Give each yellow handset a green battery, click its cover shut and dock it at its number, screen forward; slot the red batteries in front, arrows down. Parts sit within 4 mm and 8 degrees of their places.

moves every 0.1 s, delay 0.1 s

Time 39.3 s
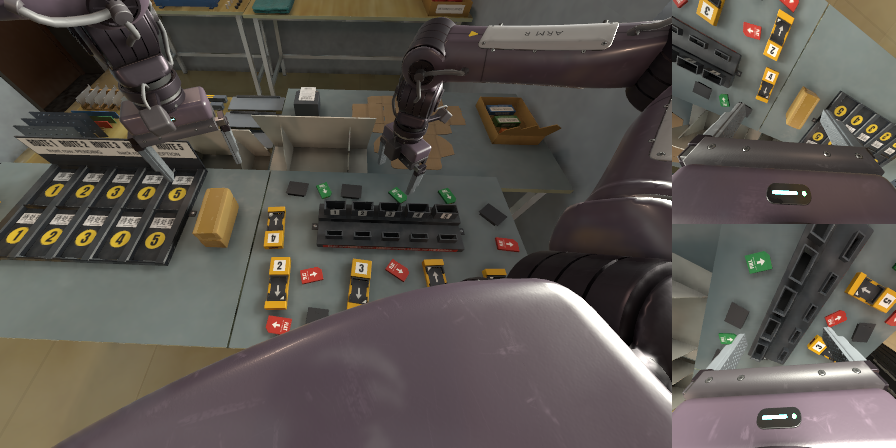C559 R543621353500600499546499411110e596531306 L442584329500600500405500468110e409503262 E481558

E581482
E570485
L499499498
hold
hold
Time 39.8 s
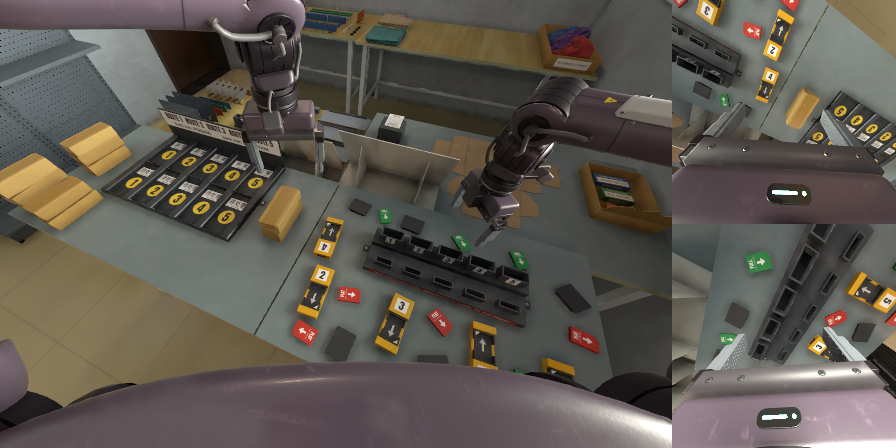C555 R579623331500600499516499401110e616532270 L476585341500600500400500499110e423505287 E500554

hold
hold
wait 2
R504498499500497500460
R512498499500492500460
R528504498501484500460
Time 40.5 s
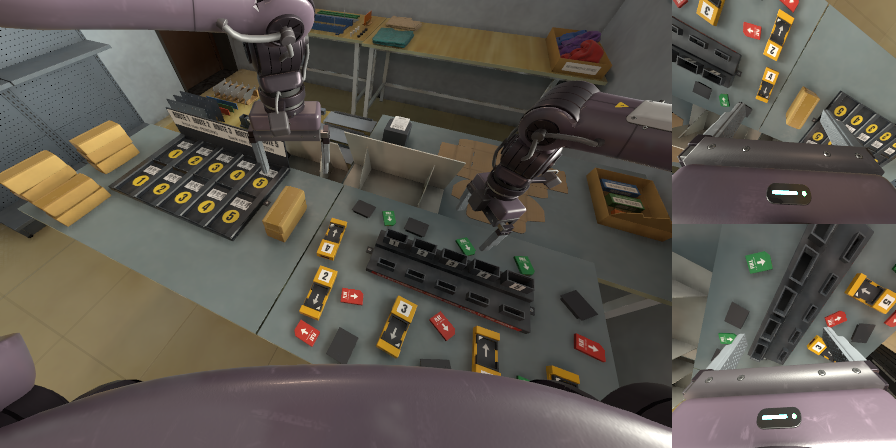C555 R582622331499600499519499402110e617533268 L477585341500600500400500500110e424505287 E500554

R543512498501475500460
R551519499500470499465
R553522499500469499500
R553525499501469500500e506518495
R552526500501469500500e505521497
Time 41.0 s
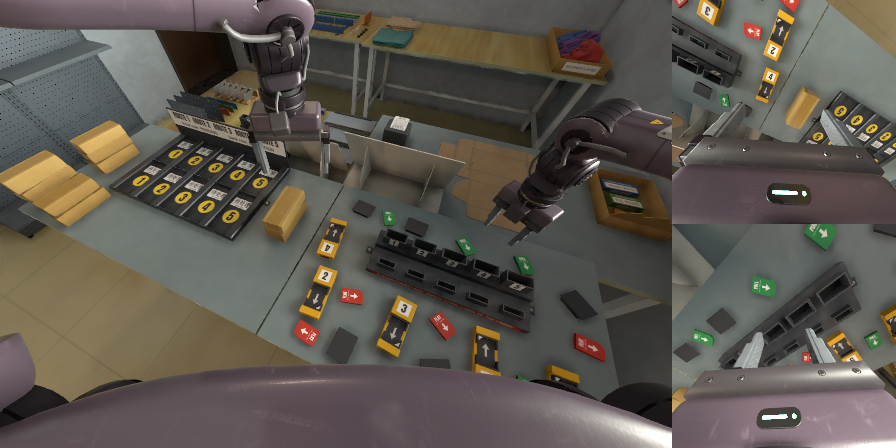C555 R607632331500600499564500423058e621540262 L477585341500600500400500500110e423505288 E500554

R551529498501470499500e502520502
R549530499501470499500e499518507
R548533499501471499500e497520511
R546535500501472499500e493522517
R539536500501476499500e490521521
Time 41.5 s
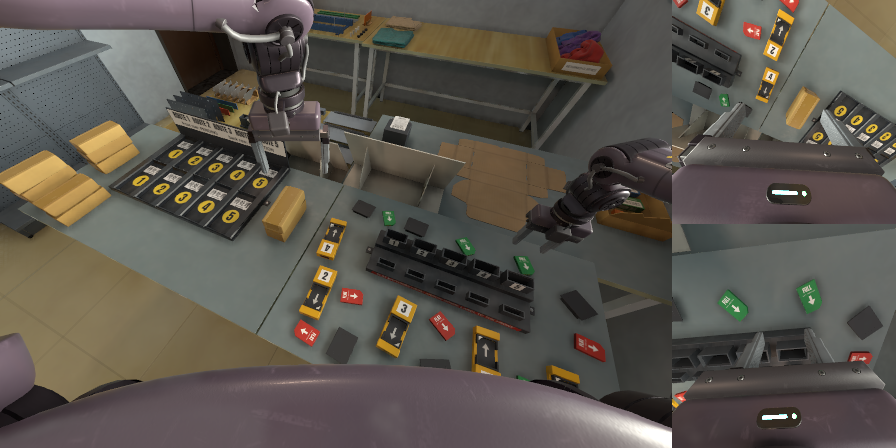C555 R635649331500600500595500468058e621550265 L477585341500600500400500500110e423504288 E500554

R531536500501481499500e487522522
R519530499500487500500e486522521
R508523499500493500500
R502513500501497499500
R499506499
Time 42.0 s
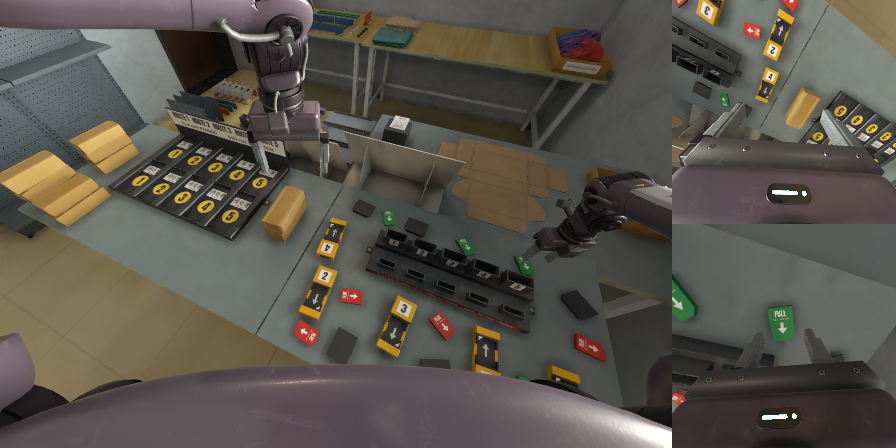C555 R648666331500600500600500494058e616559272 L477585341500600500400500500110e423504287 E500554

hold
hold
hold
R498504499
R496510499500499501500
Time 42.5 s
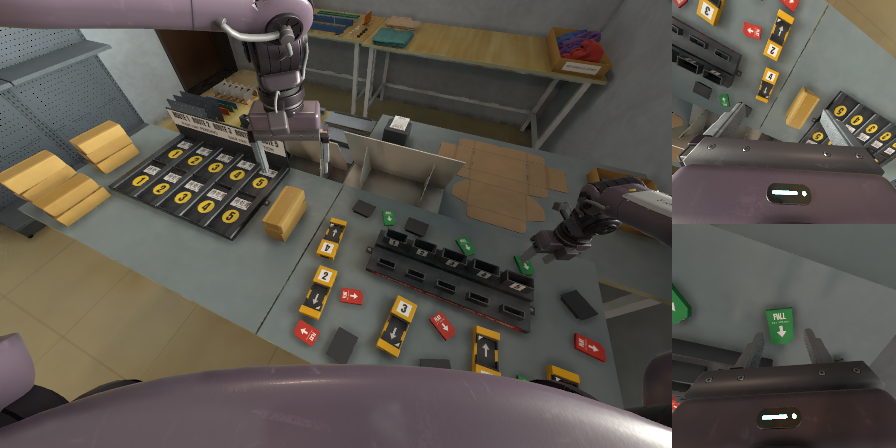C555 R648667331501600500600499495058e616560273 L477585341500600500400500500110e423505287 E500554

R495516499
R497518499
R498514499
R498508499500500500460
R498503498500500499460
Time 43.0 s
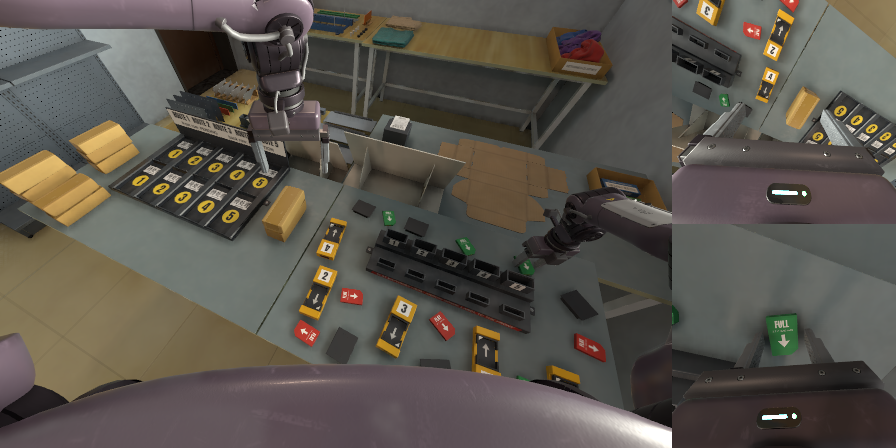C555 R647676332499600500600501496058e612566276 L477585341500600500400500500110e423505287 E500554

R499500497500500499460
hold
R499499498
R499499498500500500460
R499499499501500500490
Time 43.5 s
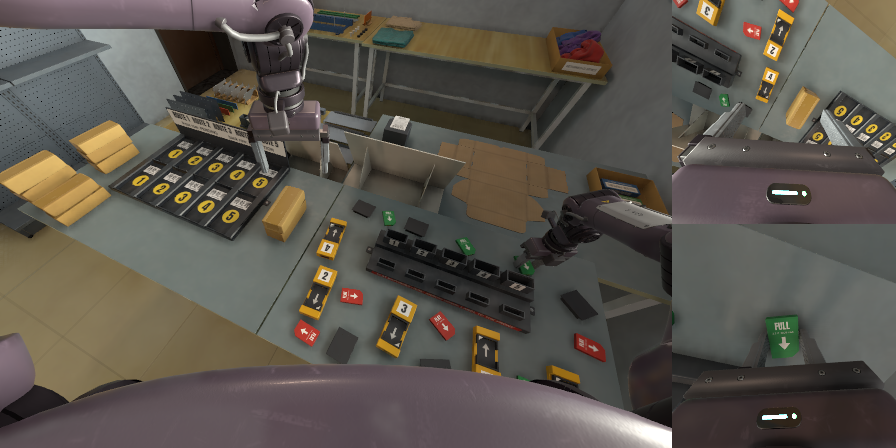C555 R647677332500600500600500496041e612566276 L477585341500600500400500500110e423505287 E500554

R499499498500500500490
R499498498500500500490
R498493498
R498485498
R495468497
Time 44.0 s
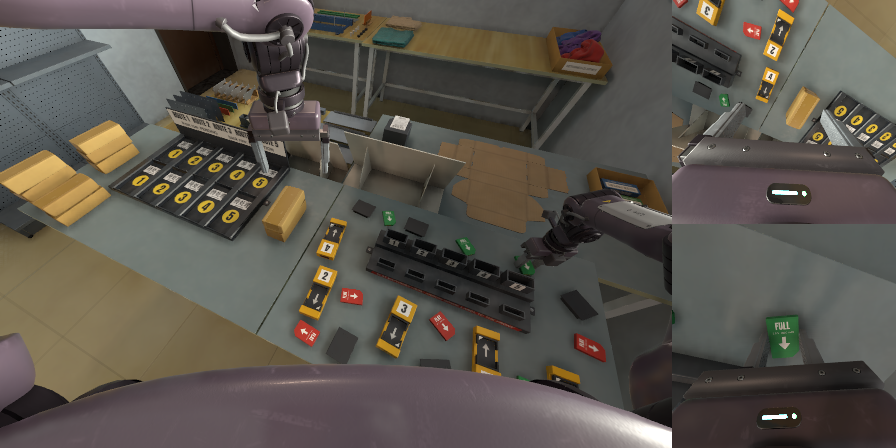C555 R647675331500600500600500496041e614564275 L477585341500600500400500500110e423504287 E500554

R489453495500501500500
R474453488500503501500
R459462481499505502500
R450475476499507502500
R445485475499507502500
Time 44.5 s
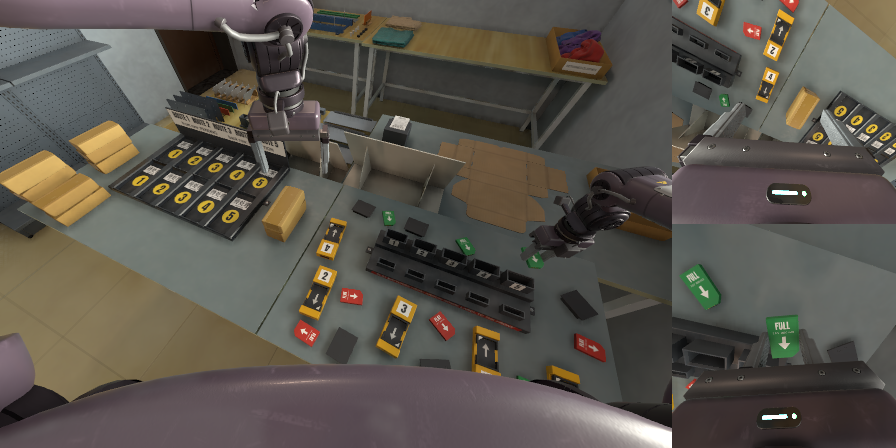C555 R634655326499600500600501490042e624552257 L477585341500600500400500500110e423505288 E500554

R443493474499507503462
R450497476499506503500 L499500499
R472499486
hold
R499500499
